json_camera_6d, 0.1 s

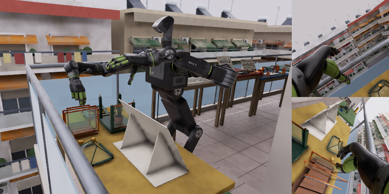R -377 32 1201, -2 96 29, 54 25 -80, 18, tips 15 30 124, 24 63 125, 6 64 125, -10 40 66, -21 39 60. L -113 -94 875, -64 74 19, 72 51 46, 96, tips 15 12 123, 21 -106 124, 4 -106 125, -13 -107 122, -28 -104 102. Base. Camera 609, 3 -96 -29
{"right": {"position": [-0.377, 0.032, 1.201], "rotation": [0.841, -0.138, 0.523, 0.540, 0.254, -0.802], "gripper": 0.018, "thumb": [0.015, 0.030, 0.124], "index": [0.024, 0.063, 0.125], "middle": [0.006, 0.064, 0.125], "ring": [-0.010, 0.040, 0.066], "little": [-0.021, 0.039, 0.060]}, "left": {"position": [-0.113, -0.094, 0.875], "rotation": [-0.244, -0.435, 0.867, 0.725, 0.512, 0.461], "gripper": 0.096, "thumb": [0.015, 0.012, 0.123], "index": [0.021, -0.106, 0.124], "middle": [0.004, -0.106, 0.125], "ring": [-0.013, -0.107, 0.122], "little": [-0.028, -0.104, 0.102]}, "base": [0.000, 0.000, 0.000]}

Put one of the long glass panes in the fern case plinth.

{"right": {"position": [-0.378, 0.038, 1.203], "rotation": [0.842, -0.134, 0.523, 0.539, 0.258, -0.802], "gripper": 0.018, "thumb": [0.015, 0.030, 0.124], "index": [0.024, 0.063, 0.125], "middle": [0.006, 0.064, 0.125], "ring": [-0.010, 0.040, 0.066], "little": [-0.021, 0.039, 0.059]}, "left": {"position": [-0.113, -0.094, 0.875], "rotation": [-0.244, -0.435, 0.867, 0.724, 0.512, 0.461], "gripper": 0.096, "thumb": [0.015, 0.012, 0.123], "index": [0.021, -0.106, 0.124], "middle": [0.004, -0.106, 0.125], "ring": [-0.013, -0.107, 0.122], "little": [-0.028, -0.104, 0.102]}, "base": [0.000, 0.000, 0.000]}
